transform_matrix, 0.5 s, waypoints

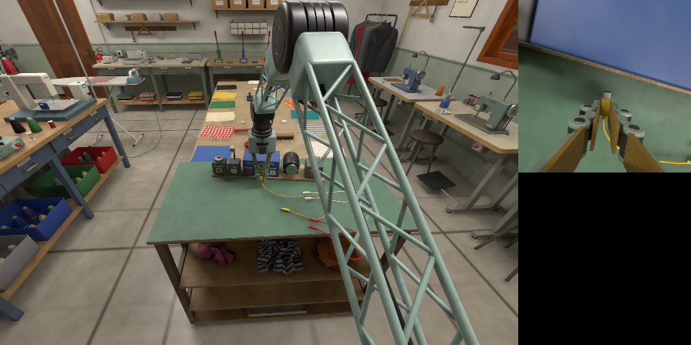R 928 146 65, -2 0 -100, 1 -100 0, 14. Base. Camera 67 205 733, 80 -4 -59, -5 -100 0
matrix: 1.000 0.013 -0.015 0.928 0.013 -1.000 -0.003 0.146 -0.015 0.003 -1.000 0.065; gripper: 0.014
base: 0.000 0.000 0.000

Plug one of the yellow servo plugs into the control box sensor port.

matrix: 0.991 -0.131 -0.001 0.953 -0.131 -0.991 -0.003 0.151 -0.001 0.003 -1.000 0.063; gripper: 0.000
